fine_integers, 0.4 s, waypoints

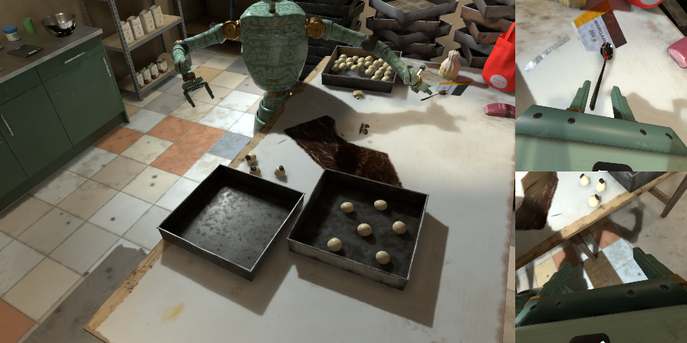R 529 -354 192, 51 51 -69, 71 -71 0, 110. L 227 880 56, -35 67 -65, 87 50 5, 38. Base. Camera 2256 150 1211, -75 -11 -66, -9 99 -6
52874,-35420,19153,-24397,-10069,-10444,11000,22708,87977,5597,-11567,-20565,-5945,3811,0,0,0

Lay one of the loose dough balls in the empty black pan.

52883,-35409,19153,-24398,-10070,-10440,11000,23759,86038,5739,-9565,-22691,-5594,3811,1,0,1
